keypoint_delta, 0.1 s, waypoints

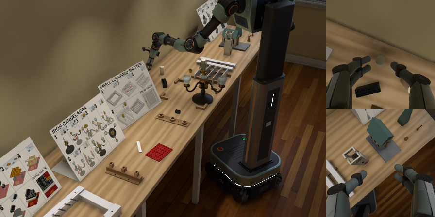R 645 1148 3034, -11 93 35, 90 -6 43, 62, tips 0 -40 146, 12 39 147, -12 39 147. L -99 1312 2601, -32 95 5, 14 0 99, 44, tips 0 31 145, 12 -30 146, -12 -30 147. Base. Camera 1424, 0 54 84, 100 0 0

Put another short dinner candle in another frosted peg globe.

R501499499495501498504501502t500499500i500500500 L497507501499500502498501502t500500500i500500500m500499500 B501500500
